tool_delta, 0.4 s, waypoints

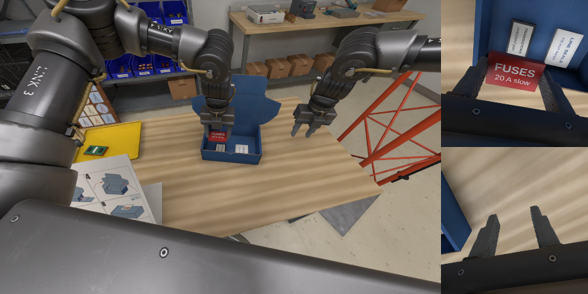R 309 423 377, 1 100 2, 99 0 -11, 44. L -10 427 373, -1 100 0, 100 0 -10, 69. Base. Head 10 54. Camera 559, 0 80 59, 100 0 0

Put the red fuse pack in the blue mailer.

R500500500 L505594553500500500490 B500500500
